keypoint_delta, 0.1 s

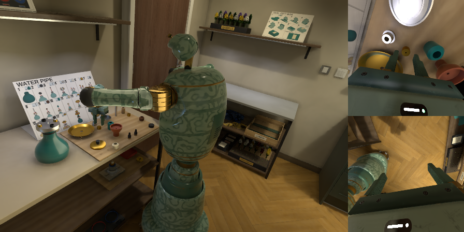R 327 542 1560, 0 100 0, 54 0 84, 110. L -395 660 1116, 0 100 -1, 97 0 -22, 39. Base. Camera 716, 6 44 89, 99 -13 0

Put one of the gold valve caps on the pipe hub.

R500500499500499501500499501 L500505499499501502499500502 B500500500
